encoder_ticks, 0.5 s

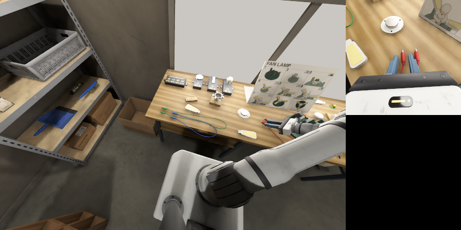R joints 51 56 89 51 66 37, 528 -321 27, 40 63 -67, 84 -54 0, 26. Torso joints 470. Base. Camera -11 171 707, 51 16 -85, 30 -95 0
2623,2681,3059,2627,2798,2473,26,470,0,0,2048

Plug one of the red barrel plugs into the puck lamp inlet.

2618,2699,3058,2638,2786,2459,0,470,0,0,2048
